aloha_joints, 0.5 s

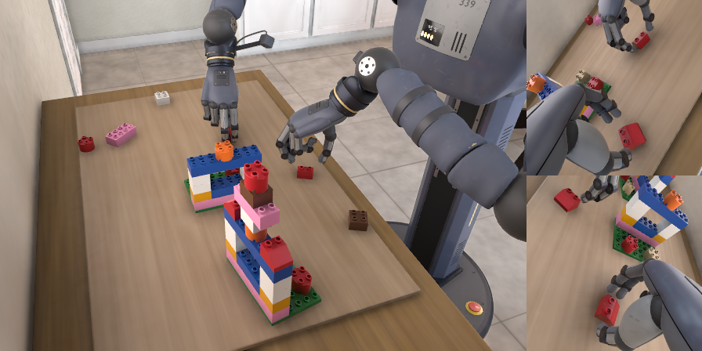R joints 95 75 -115 116 97 -36 -24, 449 -262 32, -1 0 -100, 55 84 0, 44, tips 15 17 124, 24 76 125, 6 76 125, -10 40 66, -21 39 59. L joints 60 21 -77 123 39 -82 49, 400 -57 59, 0 0 -100, -72 69 0, 44, tips 15 -17 124, 23 -76 125, 6 -76 125, -10 -40 66, -21 -39 59. Torso joints 631. Base. Camera 902 474 576, -47 -63 -62, -81 59 1
[1.044, 0.371, -1.336, 2.147, 0.675, -1.430, 0.859, 0.46, 0.015, -0.017, 0.124, 0.023, -0.076, 0.125, 0.006, -0.076, 0.125, -0.010, -0.040, 0.066, -0.021, -0.039, 0.059, 1.650, 1.303, -2.006, 2.020, 1.692, -0.630, -0.418, 0.46, 0.015, 0.017, 0.124, 0.024, 0.076, 0.125, 0.006, 0.076, 0.125, -0.010, 0.040, 0.066, -0.021, 0.039, 0.059, 0.631, 0.000, 0.000, 0.000]

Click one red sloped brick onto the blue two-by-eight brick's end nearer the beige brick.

[1.045, 0.371, -1.336, 2.147, 0.675, -1.430, 0.859, 0.46, 0.015, -0.018, 0.124, 0.023, -0.077, 0.125, 0.006, -0.076, 0.125, -0.010, -0.040, 0.066, -0.021, -0.039, 0.059, 1.642, 1.301, -2.008, 2.019, 1.686, -0.620, -0.416, 0.37, 0.015, 0.022, 0.124, 0.023, 0.071, 0.125, 0.006, 0.072, 0.125, -0.010, 0.040, 0.066, -0.022, 0.039, 0.059, 0.631, 0.000, 0.000, 0.000]
